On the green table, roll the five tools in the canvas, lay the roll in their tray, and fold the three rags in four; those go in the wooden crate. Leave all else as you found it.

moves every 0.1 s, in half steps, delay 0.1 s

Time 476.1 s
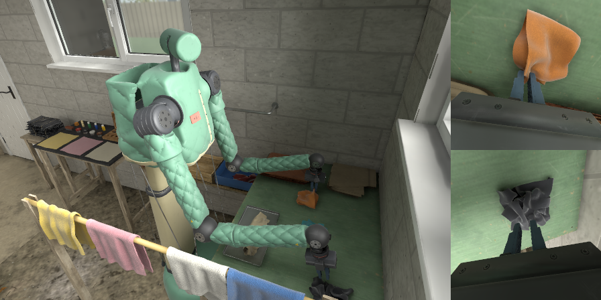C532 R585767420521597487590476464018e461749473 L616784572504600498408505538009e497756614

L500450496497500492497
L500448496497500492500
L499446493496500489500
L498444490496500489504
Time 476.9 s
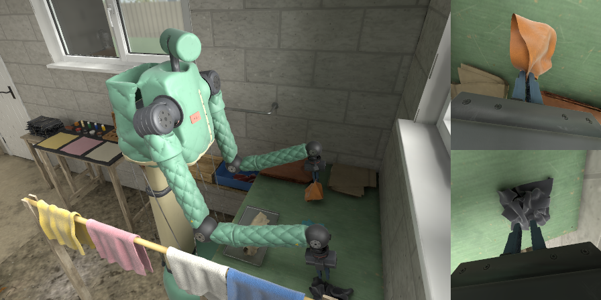C532 R585767420521597487590476464018e461749473 L616761569518598493409519538005e497756611

L498434490494500489500
L498434490494500489500
L499434491495500487500e513496484
L499432491495500487500e514496482
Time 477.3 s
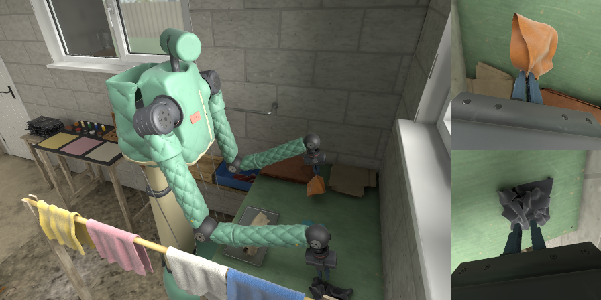C532 R585767420521597487590476464018e461749473 L616750566524596490411526537005e498756611

L499432493495500487500e515496485
L499430493495500487500e518494488
L499428491495500487500e521494487
L499430491495500487500e522492485
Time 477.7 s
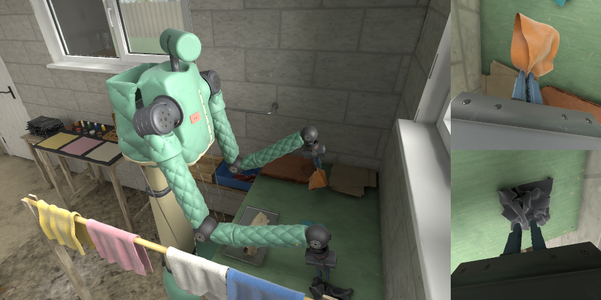C532 R585767420521597487590476464018e461749473 L616736565533593486414536536005e499755608

L498454495495500491500e517494490
Le509496495
hold
hold
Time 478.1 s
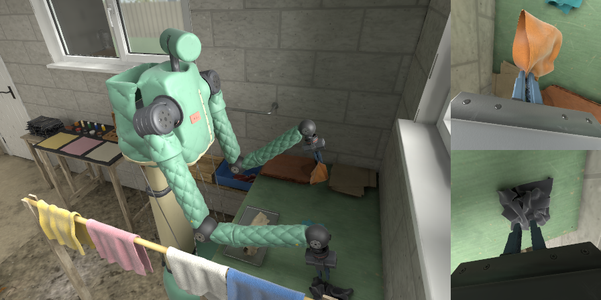C532 R585767420521597487590476464018e461749473 L616727563539591483416542535005e501754607

hold
hold
L498498504
hold
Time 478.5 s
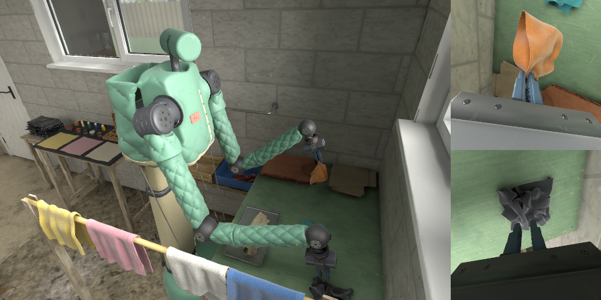C532 R585767420521597487590476464018e461749473 L617727563539591483416542535005e501754607

hold
hold
hold
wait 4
L498536504502500505500
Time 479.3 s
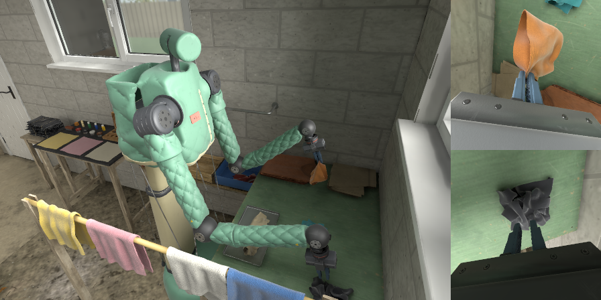C532 R585767420521597487590476464018e461749473 L617727564539591483416542535005e501754607

L498576504504500511500e487506505
L499592506507500514500e485506504
L502588505507500514500e492502503
L504578506505500513500e500500504
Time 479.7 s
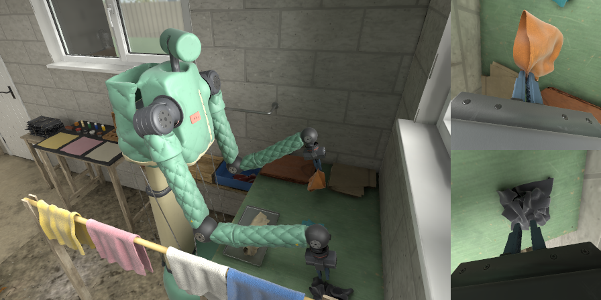C532 R585767420521597487590476463018e461749473 L617742564531594487413534536005e498756608

L504578506504500515500e506500502
L504568506507500514500e513498499
L507562505507500514500e517494496
L508554506505500513500
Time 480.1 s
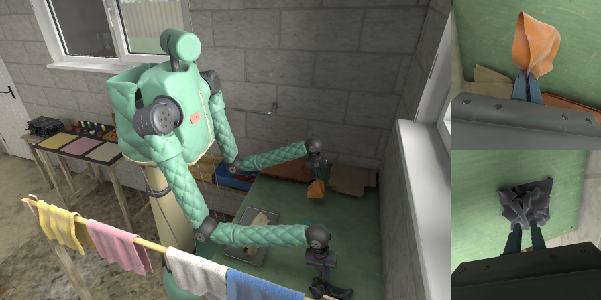C532 R585767420521597487590476464018e461749473 L619760565520598492410522538005e498756609

L511550505505500513500
L514544504505500513500
L516540503505500513500
L520534504505500513500
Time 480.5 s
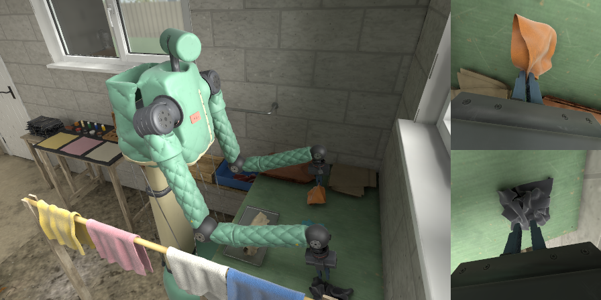C532 R585767420521597487590476464018e461749473 L622770566511599495408512538005e502755609

L521536502505500513500
L522534501505500513500
L522534501505500513500e545482480
L522534501506500511500
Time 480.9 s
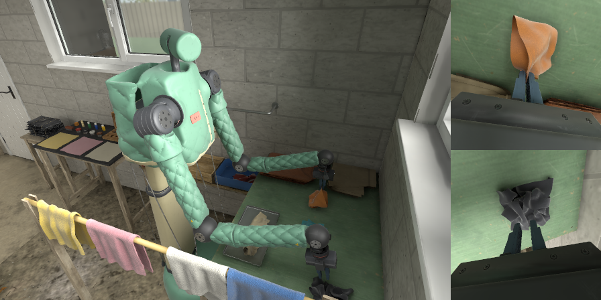C532 R585767420521597487590476464018e461749473 L627778566501600499408501539004e510752608

L522532499505500509500
L524534500503500508500
L526532500503500508500
L526532500503500508500
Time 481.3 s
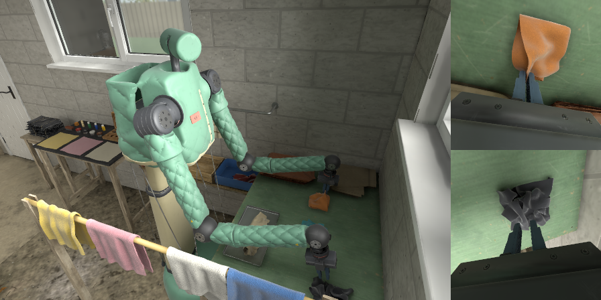C532 R585767420521597487590476464018e461749473 L631785566495600502408495539004e515750606

L527530498503500508500
L527532498503500508500
L527528498503500508500
L518516499502500505500
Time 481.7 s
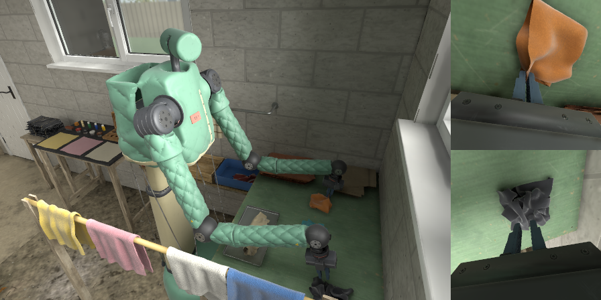C532 R585767420521597487590476464018e461749473 L638793565488599505409487538004e524745604

hold
hold
hold
L497498501500500500531
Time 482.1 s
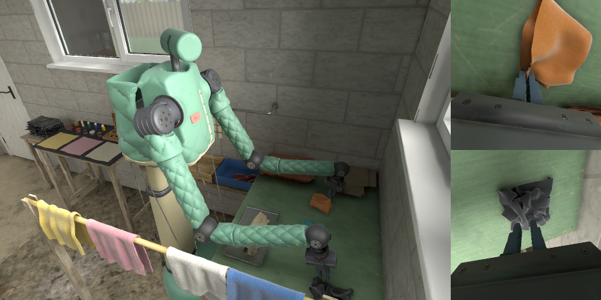C532 R585767420521597487590476464018e461749473 L639793565487599505409486538004e526744604

L497500501
hold
hold
hold
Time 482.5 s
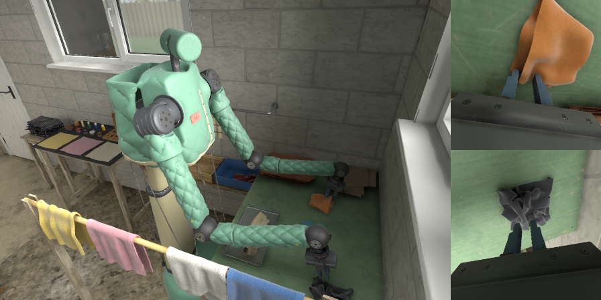C532 R585767420521597487590476464018e461749473 L639794565487599505409486538036e526744604

hold
hold
hold
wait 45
L505476498499500497500
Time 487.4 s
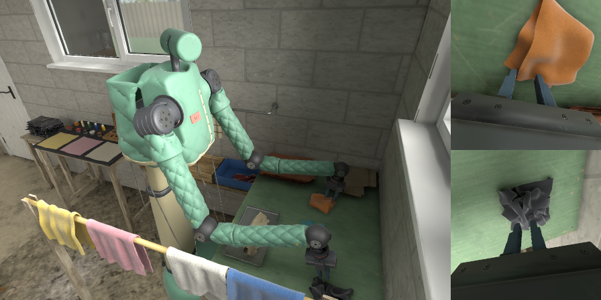C532 R585767420521597487590476464018e461749473 L639794565487599505409486538036e526744604

L513456495497500492500
L513446495496500489500e512494488
L503452497497500492500
L490452498496500489500
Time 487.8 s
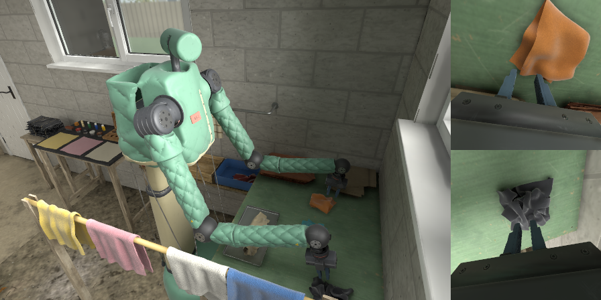C532 R585767420521597487590476464018e461749473 L641787564491600503408491539036e526744603

L479454498496500489500
L459456495494500489500
L444456493495500487500
L424460494497500488500
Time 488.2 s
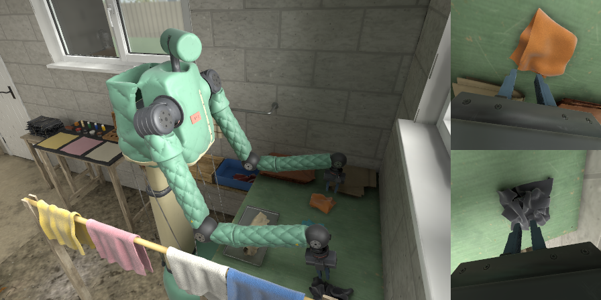C532 R585767420521597487590476464018e461749473 L637778564499600500408499539036e520747604

L418462493496500489500e433526499
L443476495
L477492499
hold
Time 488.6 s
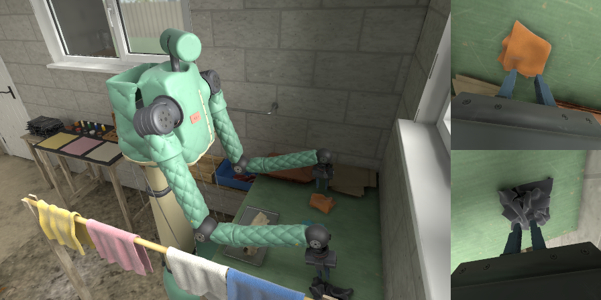C532 R585767420521597487590476463018e461749473 L623771562507600497408507539036e506753606

hold
hold
hold
L495494502
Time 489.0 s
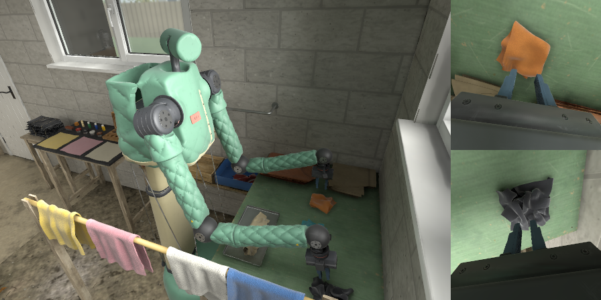C532 R585767420521597487590476464018e461749473 L623771562506600497408506539036e506753606

hold
hold
hold
L482500475498500499524
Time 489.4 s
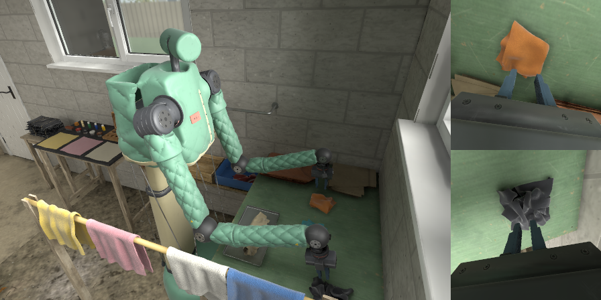C532 R585767420521597487590476463018e461749473 L623771562506600497408507539036e506753606

L463502449499500497500
L451502436
L453502436e477502462
L456506440e478500460
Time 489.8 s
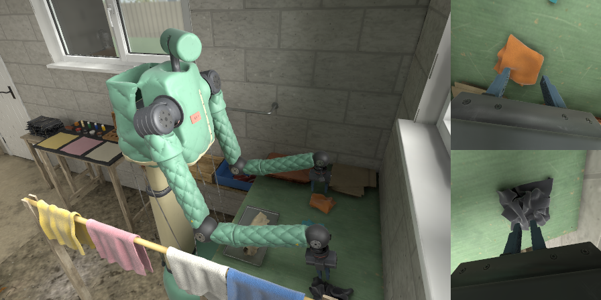C532 R585767420521597487590476464018e461749473 L617772554507600497408508539060e501754603

L459508443
L463510449498500499500
L464510452
L467510455
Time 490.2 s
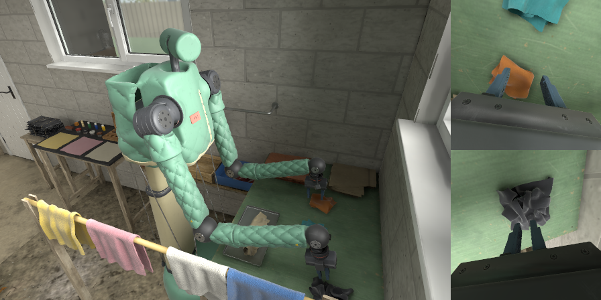C532 R585767420521597487590476463018e461749473 L607774541507600497408508539060e493755596

L469510456
L468514458e484498471
L469516461e484498471
L471518461
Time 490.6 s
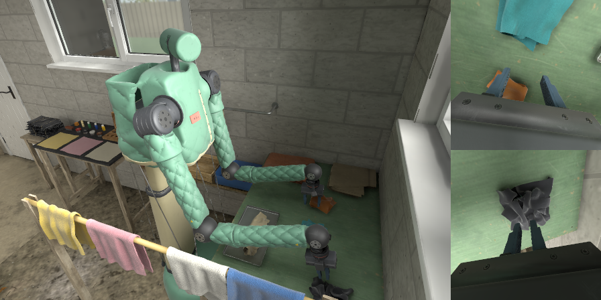C532 R585767420521597487590476463018e461749473 L602777532508600496408508539060e490755592

L474518465
L474520465
L477522468e504500500
L478524471e515502515
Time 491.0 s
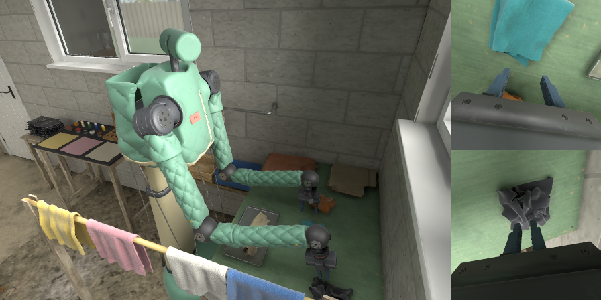C532 R585767420521597487590476463018e461749473 L596781524508600497408508539060e486756589

L480524476e512500512
L487514486e508498501
hold
hold
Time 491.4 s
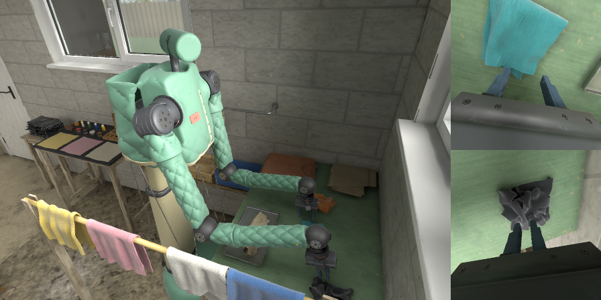C532 R585767420521597487590476464018e461749473 L592786519508600497408508539060e486756591

hold
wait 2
L501498503
hold
hold
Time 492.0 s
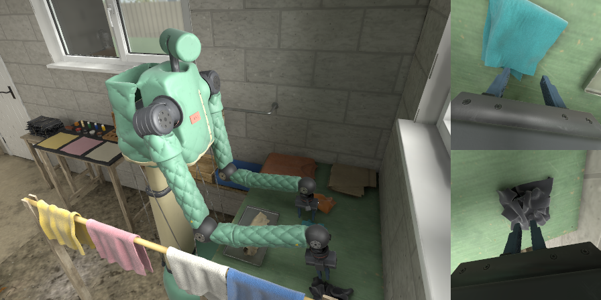C532 R585767420521597487590476463018e461749473 L593786519507600496408508539060e486756591

hold
L500518500501500498500
L502536496
L500542496
L499534497
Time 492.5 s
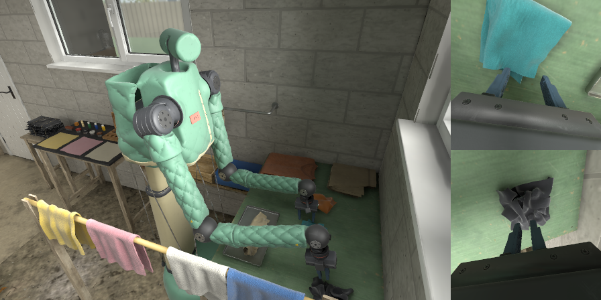C532 R585767420521597487590476463018e461749473 L593791518508600497408509539060e486756592

L497526501
L499520502
L499514502
L499510502
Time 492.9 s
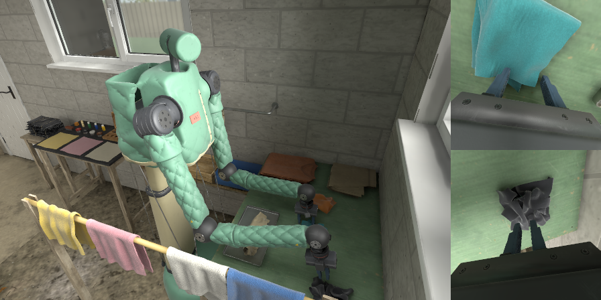C532 R585767420521597487590476463018e461749473 L593797517508600497408509539060e486756592

hold
hold
L507502499500500500495
L515502496
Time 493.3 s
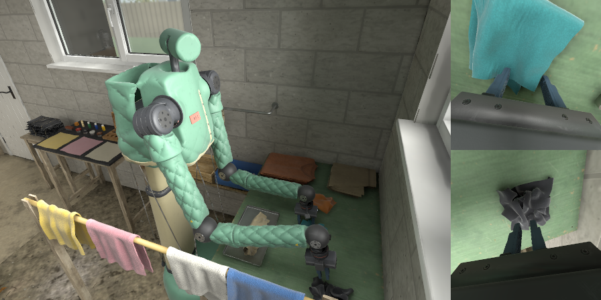C532 R585767420521597487590476463018e461749473 L593798517508600497408508539060e486756592

L523502492e527490479
L523504492498500499495
L515504496
L506504501500500500495
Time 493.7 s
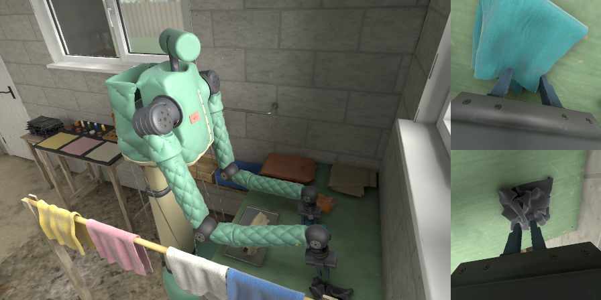C532 R585767420521597487590476463018e461749473 L597798516508600497408508539050e489755590

hold
L498502504500500500495
hold
L496504505500500500495
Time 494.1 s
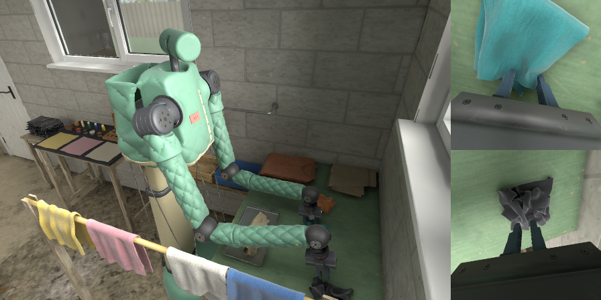C532 R585767420521597487590476463018e461749473 L598798515508600496408509539040e489755590

L496504505500500500492
L498502506497500497492
L498500504497500492492
L498500504497500492492
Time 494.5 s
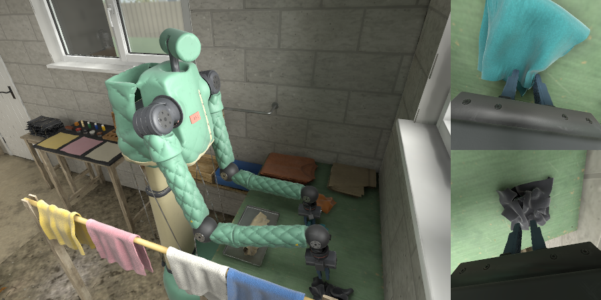C532 R585767420521597487590476463018e461749473 L598797515512599495409513539025e488756591

L498500504499500497492
L498500504500500500492
L499502502500500500492
L499502502500500500494
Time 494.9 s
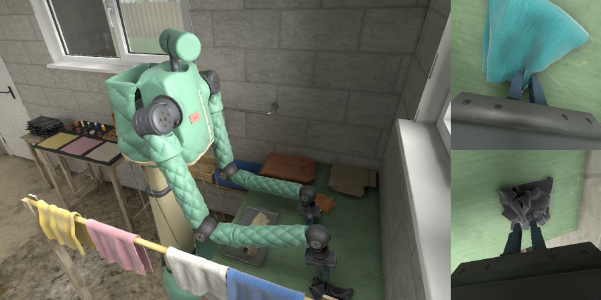C532 R585767420521597487590476463018e461749473 L598797515514599494409515538012e487756592

hold
L499502502500500500495
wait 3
Le517498505
L499502502500500500504e537498531
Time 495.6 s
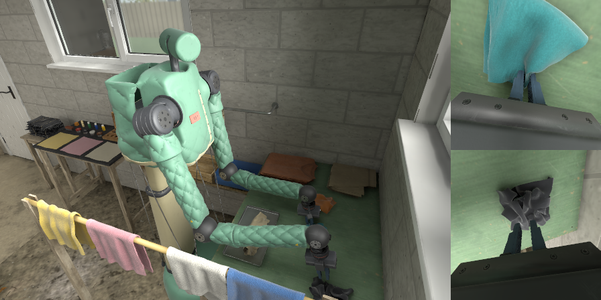C532 R585767420521597487590476463018e461749473 L598797515514599494409515538010e487756592

Le556498552
L500504504499500502500e565494561
Le568490560
L498502504e567486557
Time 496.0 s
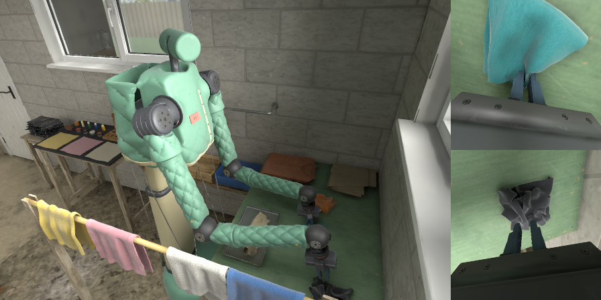C532 R585767420521597487590476463018e461749473 L598797515514599494409515538010e498755605

Le568484553
Le571480552
Le571476548
Le572472546
